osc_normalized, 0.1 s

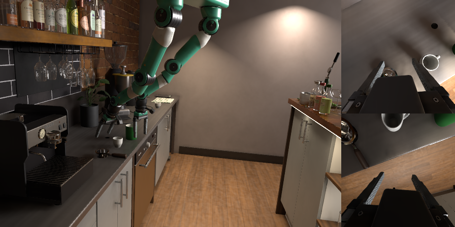R 270 52 982, 0 0 -100, 0 -100 0, 80. L 429 199 984, 48 0 -88, 0 -100 0, 80. Base. Camera -738 1237 1471, 54 -81 -22, -82 -57 5

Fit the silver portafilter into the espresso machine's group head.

[0.000, 0.000, 0.000, 0.000, 0.000, 0.000, -1.00, 0.000, 0.000, 0.000, 0.000, 0.000, 0.000, -1.00, 0.039, -0.078, 0.040]
